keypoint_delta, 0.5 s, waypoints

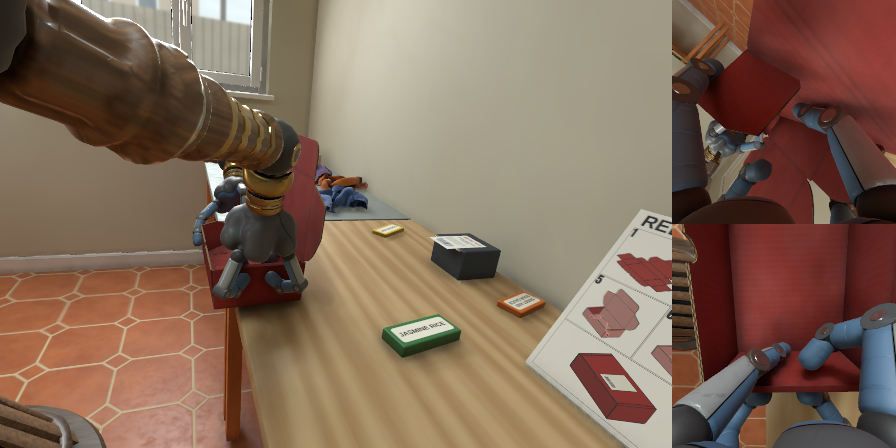R -119 346 636, -12 95 28, 90 22 -37, 14, tips 0 -1 179, 34 0 132, 1 33 131, -33 -1 130. L -182 335 846, 32 50 -80, -17 87 47, 44, tips 0 30 186, 104 0 178, 0 -34 132, -78 2 179. Base. Camera 380, 3 31 95, 99 -10 0

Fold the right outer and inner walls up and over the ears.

R503470492507493514483490525t500513493i500500500m499500501r501499501 L500501499498508503502493495t500507502i493499502m500500501r508501500 B500500501
